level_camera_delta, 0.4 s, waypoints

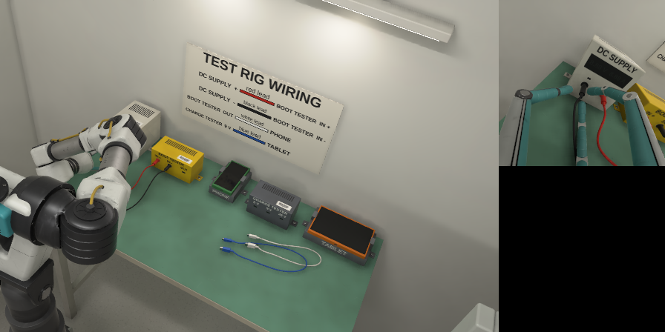R -327 1188 1290, 42 29 86, 90 1 -44, 28, tips 0 -26 199, 15 9 200, -15 9 200. Base. Camera 1233, 11 68 73, 99 -16 0

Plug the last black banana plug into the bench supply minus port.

R500500500501500499497t500504500i496497500m503498500 B500500500
